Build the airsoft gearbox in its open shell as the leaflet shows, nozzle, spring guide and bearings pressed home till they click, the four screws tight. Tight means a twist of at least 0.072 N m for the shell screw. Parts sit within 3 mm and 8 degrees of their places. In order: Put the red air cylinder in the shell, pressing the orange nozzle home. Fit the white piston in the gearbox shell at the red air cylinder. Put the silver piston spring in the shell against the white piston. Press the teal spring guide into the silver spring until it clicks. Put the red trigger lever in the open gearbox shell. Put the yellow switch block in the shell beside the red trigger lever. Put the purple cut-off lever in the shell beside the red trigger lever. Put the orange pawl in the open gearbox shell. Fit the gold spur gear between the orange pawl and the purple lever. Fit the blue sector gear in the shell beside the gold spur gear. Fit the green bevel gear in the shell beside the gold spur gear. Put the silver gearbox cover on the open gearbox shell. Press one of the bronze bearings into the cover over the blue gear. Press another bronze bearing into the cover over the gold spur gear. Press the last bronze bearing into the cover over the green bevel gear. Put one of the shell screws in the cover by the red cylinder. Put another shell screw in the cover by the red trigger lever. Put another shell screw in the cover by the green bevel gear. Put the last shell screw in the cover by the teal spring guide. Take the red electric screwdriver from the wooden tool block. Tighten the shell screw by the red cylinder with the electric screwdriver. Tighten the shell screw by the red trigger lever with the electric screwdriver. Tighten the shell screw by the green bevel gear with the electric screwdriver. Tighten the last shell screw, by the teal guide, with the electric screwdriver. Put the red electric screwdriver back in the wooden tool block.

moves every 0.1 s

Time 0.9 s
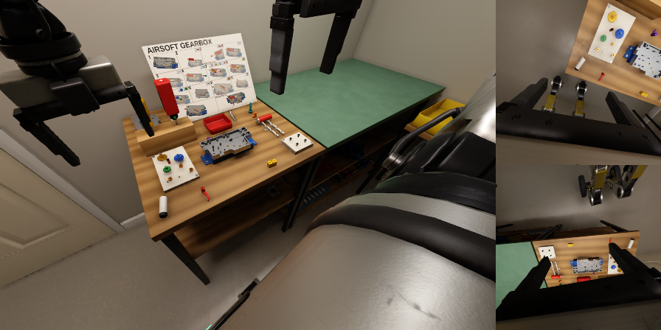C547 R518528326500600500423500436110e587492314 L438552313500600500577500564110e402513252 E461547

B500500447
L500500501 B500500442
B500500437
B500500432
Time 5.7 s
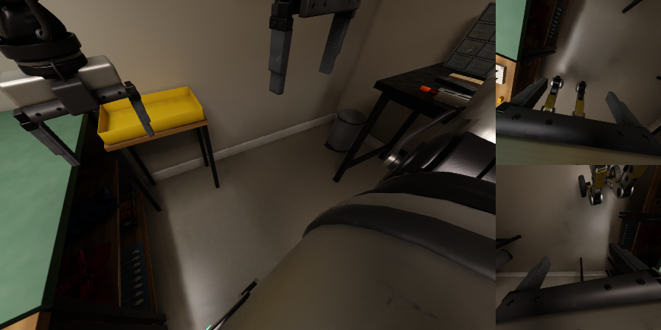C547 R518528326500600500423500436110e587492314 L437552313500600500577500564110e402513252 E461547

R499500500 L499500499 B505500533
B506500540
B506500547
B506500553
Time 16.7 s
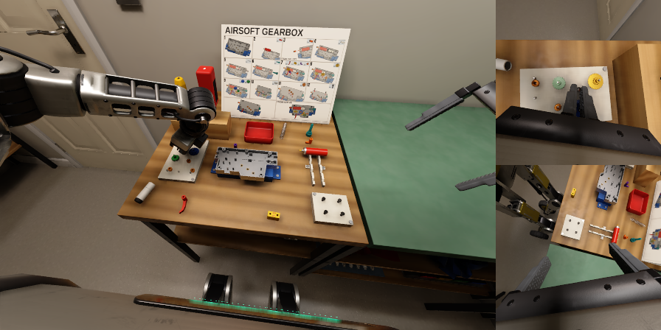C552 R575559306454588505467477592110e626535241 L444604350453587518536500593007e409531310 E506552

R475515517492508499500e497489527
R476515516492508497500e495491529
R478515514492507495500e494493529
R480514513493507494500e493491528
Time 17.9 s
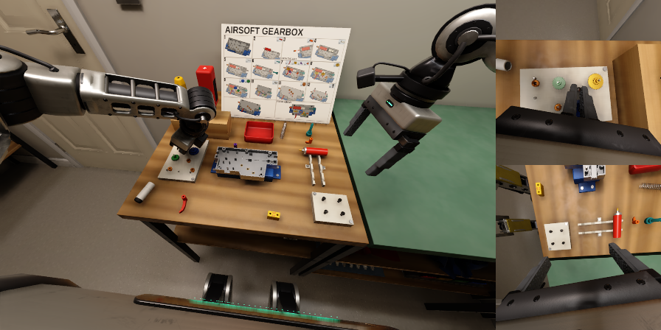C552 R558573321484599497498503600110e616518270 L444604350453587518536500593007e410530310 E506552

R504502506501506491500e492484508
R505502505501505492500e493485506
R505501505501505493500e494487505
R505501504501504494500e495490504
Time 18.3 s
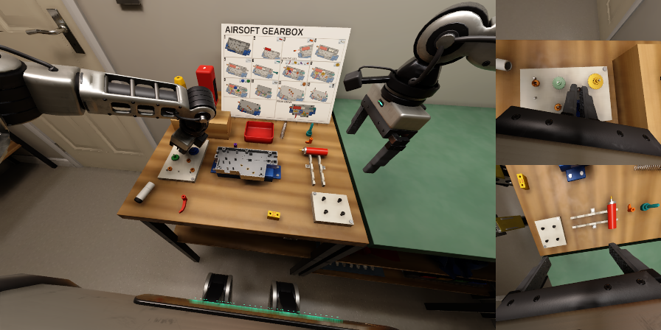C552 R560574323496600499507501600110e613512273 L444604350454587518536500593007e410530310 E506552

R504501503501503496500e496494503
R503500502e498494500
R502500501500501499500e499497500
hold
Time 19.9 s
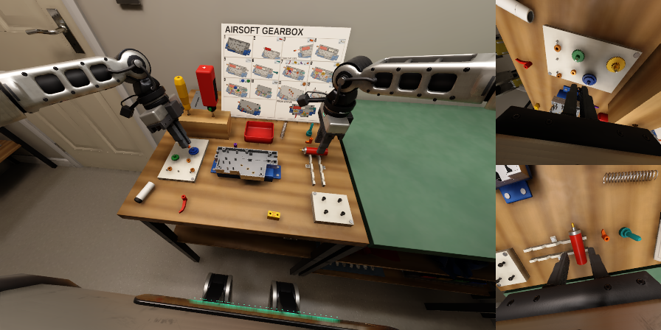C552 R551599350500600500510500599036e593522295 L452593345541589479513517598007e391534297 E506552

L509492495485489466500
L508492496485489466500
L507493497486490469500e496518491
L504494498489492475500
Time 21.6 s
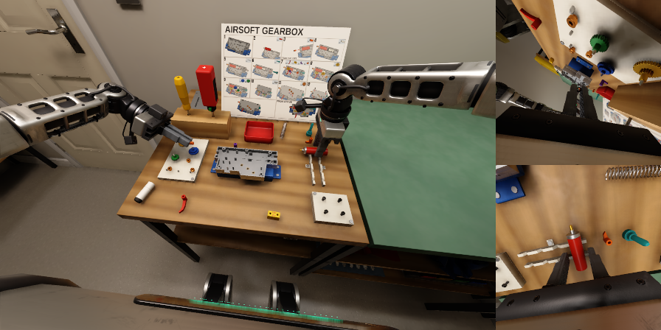C552 R551603350501600499511501599036e592525296 L455589343584547474510534594007e388545291 E506552

R500502500
hold
R500500499500500500482
hold
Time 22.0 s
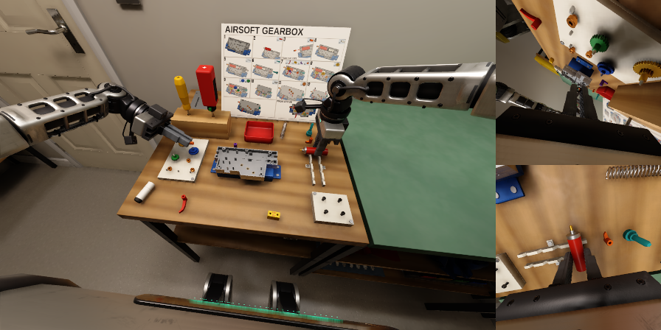C552 R551604350501600499511500599022e592525296 L455589343584547474510534594007e388545291 E506552

hold
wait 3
R500489500
R497476500e501485498
R485462499e496478500
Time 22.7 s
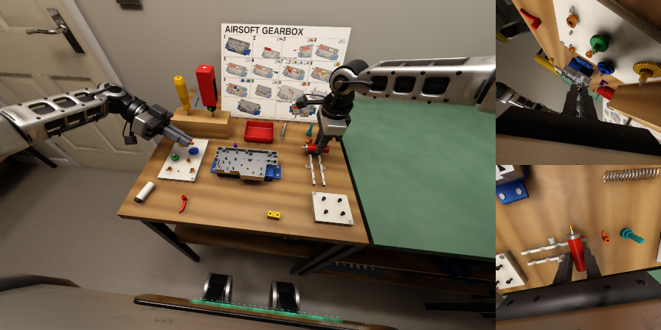C552 R551599350501600500511500599022e592522295 L455589343584547474510534594007e388545291 E506552

R470458496e488476504
R452469493
R439486491
R432497490
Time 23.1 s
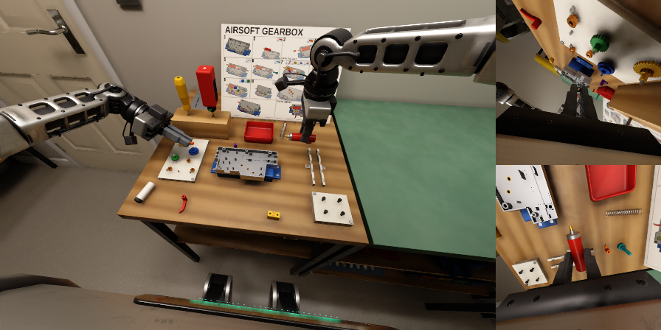C552 R532587347501600499511500599022e583515299 L455589344584547474510534594007e388545291 E506552

R431500491
R432501490
R432500490
R433501491
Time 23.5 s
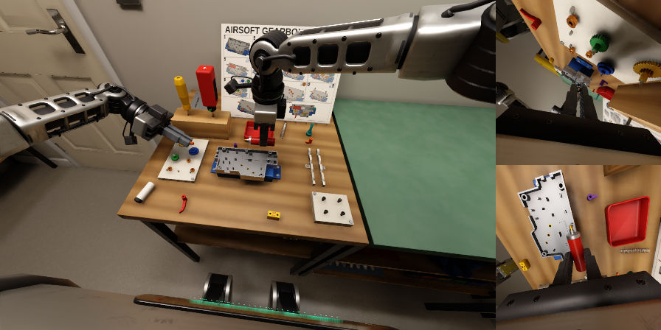C552 R503587343501600499511501599022e562516305 L455589343584547474510534594007e388545291 E506552

R438504492
R458512494
R480518497501501500500
R495514500
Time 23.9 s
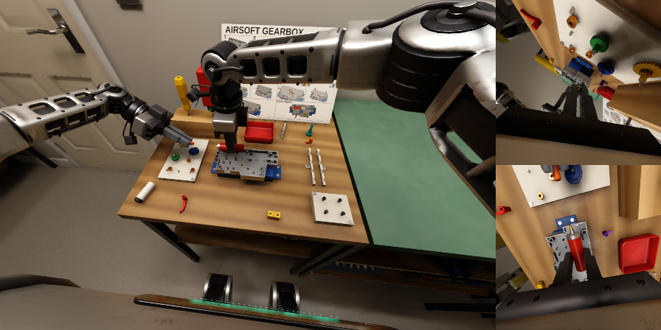C552 R485591340501600499512500599022e546521306 L455589344584547474510534594007e388545291 E506552

R499505500500500500500
hold
hold
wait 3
R500502501
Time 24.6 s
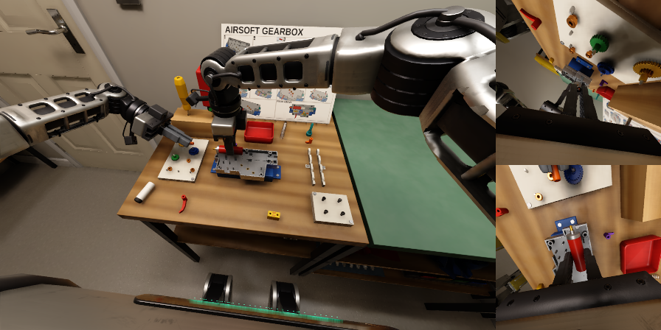C552 R484592340501600499512500599022e545521306 L455589343584547474510534594007e388545291 E506552

R500504501
R500505501
R499506500
R498506500
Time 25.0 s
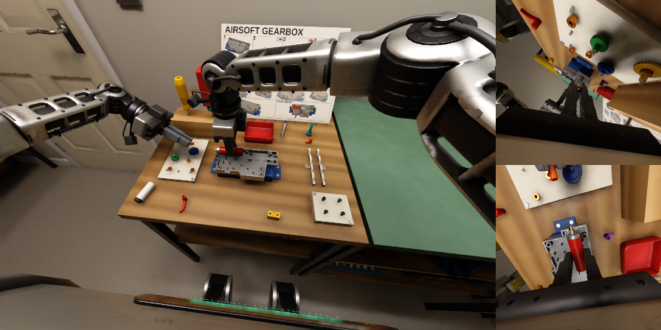C552 R484594340501600499512500599022e545523306 L455589343584547474510534594007e388545291 E506552

R497506500
R498505501
R499504500
hold
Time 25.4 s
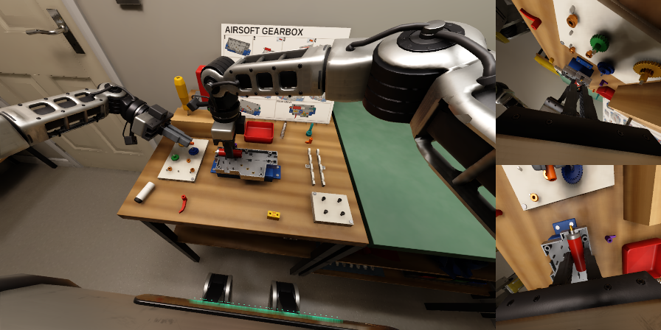C552 R484596341501600499512500599022e544524306 L455589343584547474510534594007e388545291 E506552

R500501499
hold
R501500500
hold
hold
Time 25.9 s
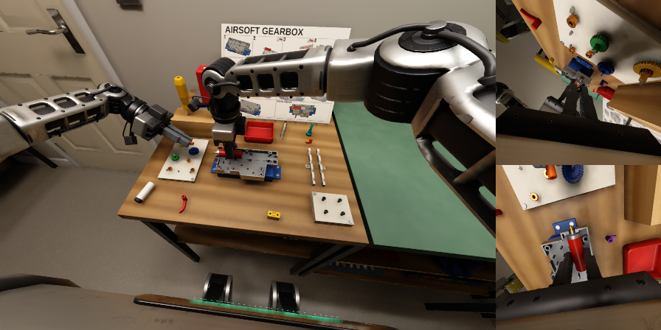C552 R484597340501600499511500599022e544524306 L455589343584547474510534594007e388545291 E506552

L506503499
L513506498499500500500
L523511497
L527515497
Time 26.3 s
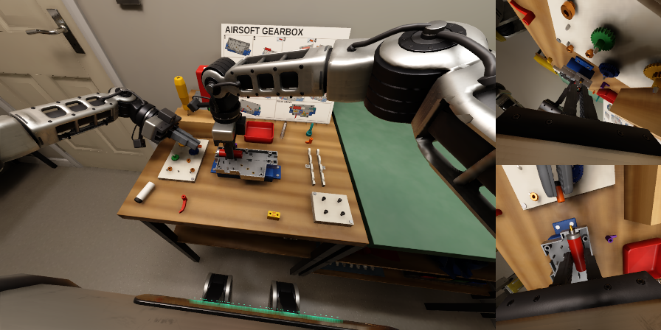C552 R484597340501600499512500599022e544524306 L462592343584547473510535593007e389547292 E506552

L522515497
L512513498
L504507499
L500503500
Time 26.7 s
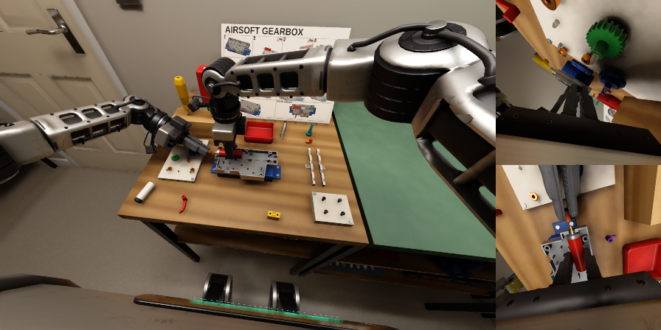C552 R484597340501600499512500599022e544524306 L467597342584547474510535593007e392550294 E506552

hold
L500500500
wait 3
L502500500
L503499500
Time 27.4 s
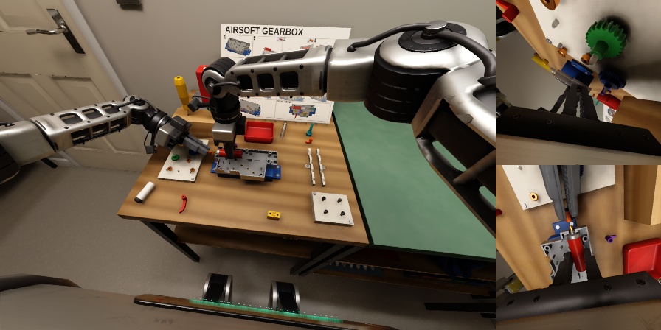C552 R484597340501600499512500599022e544524306 L467597342584547474510535593007e392550294 E506552

L504499500
L503500500
L504500499
L504500499
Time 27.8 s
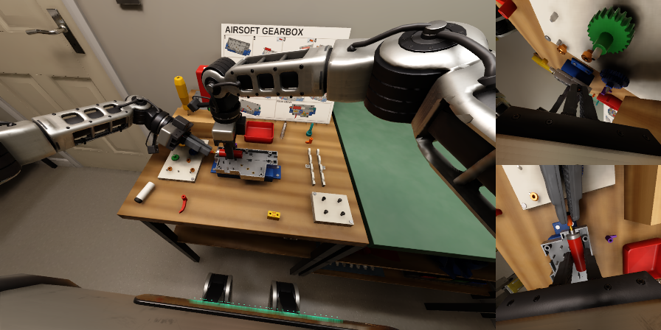C552 R484597340501600499511500599022e544524306 L468597342584547474510534593007e392550294 E506552

L505500499
L506500499500500499500
L507500498
L509500498
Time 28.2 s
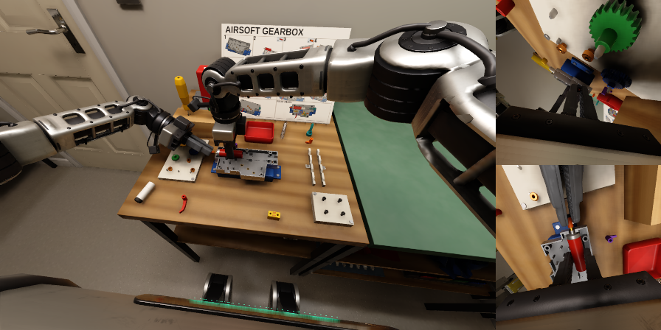C552 R484597340502600499511500599022e544524306 L469597342584547474509534593007e393550294 E506552

L510501498
R499500500500500501500 L510501498
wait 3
L503500499
L500500500
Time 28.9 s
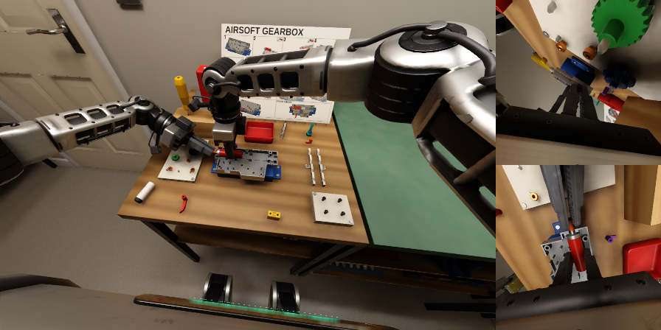C552 R484597340501600499511501599022e544524306 L470597342584547474510534593007e393550294 E506552

L499500500
R500500500 L498500500
L498500500
hold
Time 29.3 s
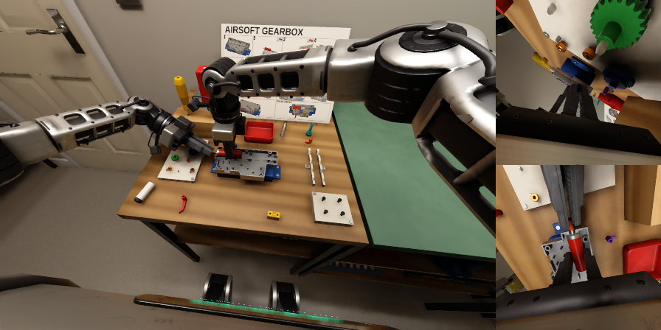C552 R484597340500600499511501599022e544524306 L470597342585546474510534593007e393550294 E506552

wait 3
L500500500
R501500500500500500510 L501500500500500501510
R501500500500500500507
R500500500 L501500500500500500500
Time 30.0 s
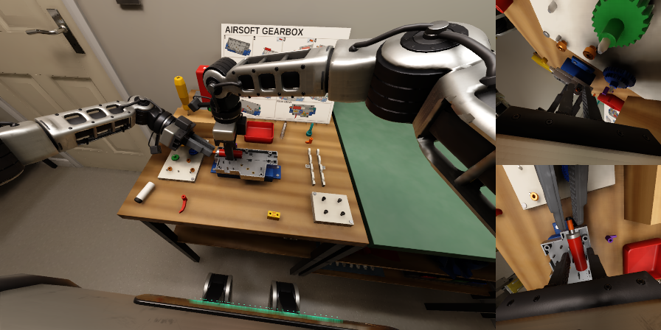C552 R484597340500600499511501599032e545524306 L470597342584547474510534593017e393550294 E506552

hold
hold
hold
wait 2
R500491500 L499491500500499501500
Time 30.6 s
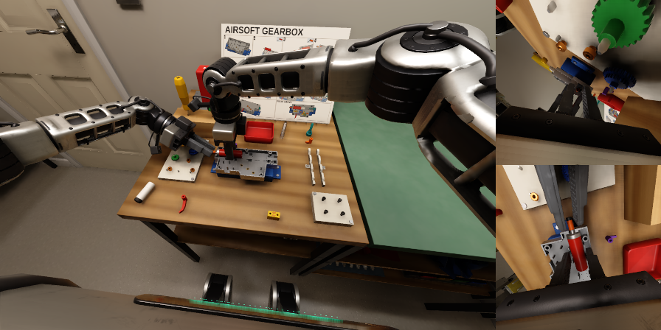C552 R484597340501600499511501599029e545524306 L470597342584547474510534593017e393550294 E506552

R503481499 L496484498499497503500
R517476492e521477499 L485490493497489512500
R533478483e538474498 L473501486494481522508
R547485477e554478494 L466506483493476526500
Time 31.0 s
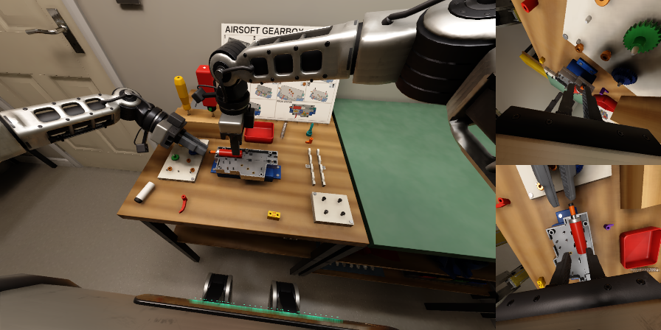C552 R491588337501600500511500599029e554516306 L464594339578560484489539592019e385543288 E506552

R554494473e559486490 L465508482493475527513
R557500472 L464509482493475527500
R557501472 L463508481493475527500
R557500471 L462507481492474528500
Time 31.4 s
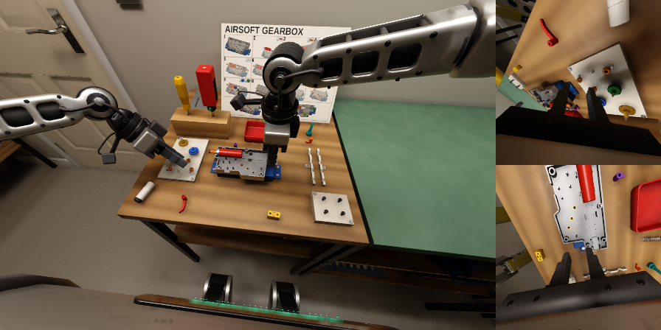C552 R514586326500600500511500599029e578511300 L449597331552585501443534575032e375533276 E506552

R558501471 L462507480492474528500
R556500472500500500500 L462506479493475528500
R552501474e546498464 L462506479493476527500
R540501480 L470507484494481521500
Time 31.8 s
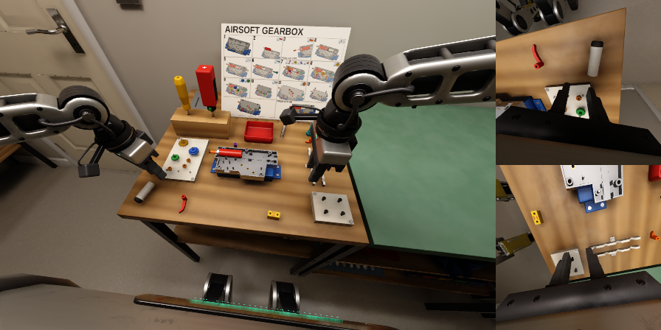C552 R537586314500600501511499599029e601510286 L433599322514599504412511546032e373531272 E506552

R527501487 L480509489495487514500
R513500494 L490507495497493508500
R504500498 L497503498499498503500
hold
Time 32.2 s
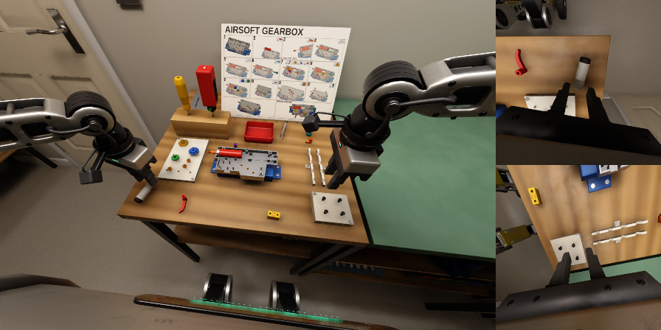C552 R544586311500600500511500599029e607510281 L428602319500600500406500534032e374531273 E506552

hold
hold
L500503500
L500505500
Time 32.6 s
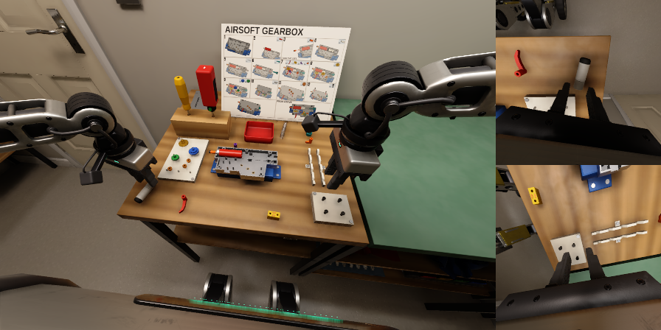C552 R544586311500600500511500599029e606510281 L428603319500600500406500534032e374531273 E506552

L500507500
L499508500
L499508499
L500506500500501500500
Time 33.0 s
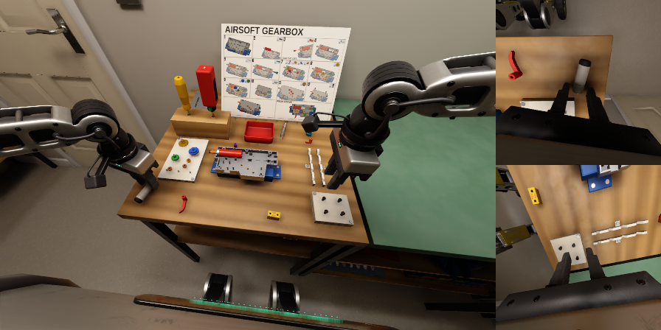C552 R544586311500600500511500599029e606510281 L428606319500600500406500534032e374532274 E506552

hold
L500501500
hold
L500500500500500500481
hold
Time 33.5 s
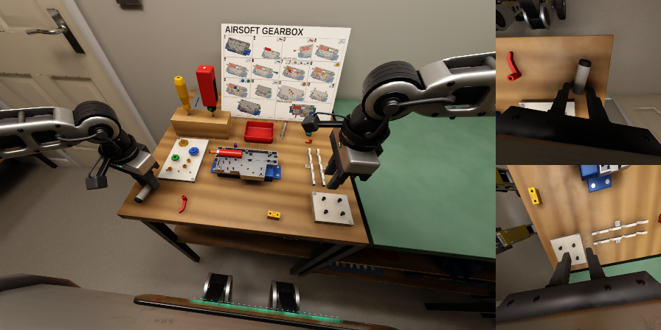C552 R544586311500600500511500599029e606510281 L428606319500600500406500535020e374532274 E506552

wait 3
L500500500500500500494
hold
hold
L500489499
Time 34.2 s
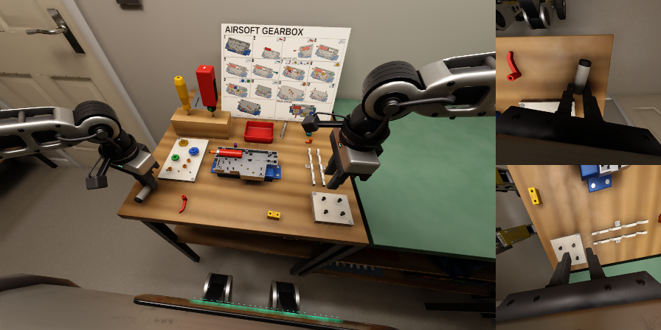C552 R544586311500600500511500599029e606510281 L428606319500600500406500535018e374532274 E506552

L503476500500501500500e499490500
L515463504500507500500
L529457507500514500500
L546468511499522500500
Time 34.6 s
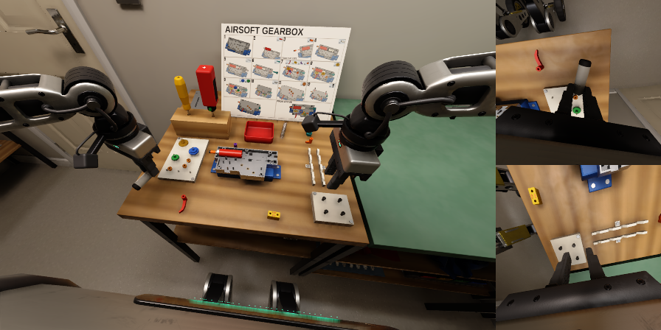C552 R544586311500600500511500599029e606510281 L436590321500600501412500548018e376528278 E506552

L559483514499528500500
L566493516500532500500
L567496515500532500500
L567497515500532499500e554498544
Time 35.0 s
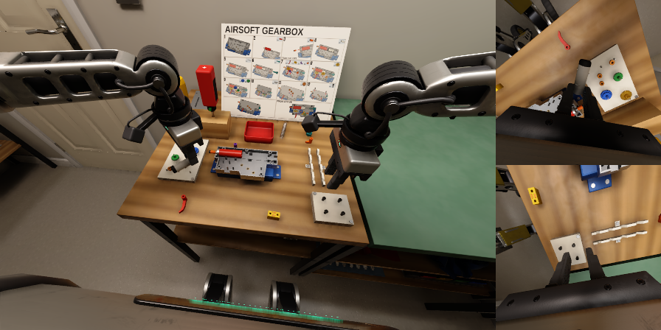C552 R544586311500600500511500599029e606510281 L464587327499600499443500582018e394527300 E506552

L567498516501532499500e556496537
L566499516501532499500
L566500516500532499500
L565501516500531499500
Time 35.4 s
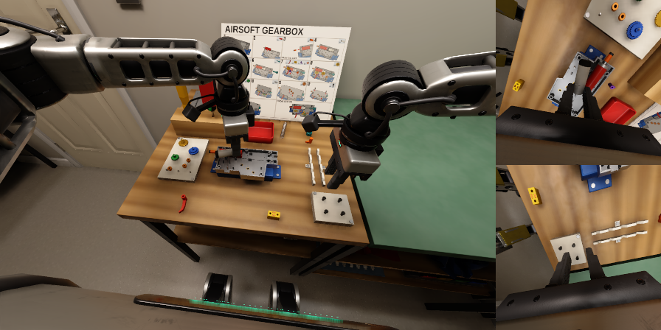C552 R544586311500600500511500599029e606510281 L492587334500600499486501599018e419526314 E506552

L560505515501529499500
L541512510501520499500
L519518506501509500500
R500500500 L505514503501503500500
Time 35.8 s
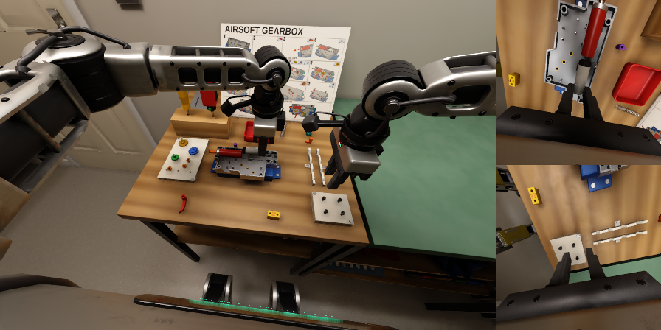C552 R544586311500600500511500599029e606510281 L506592338500600500511501599018e437529317 E506552

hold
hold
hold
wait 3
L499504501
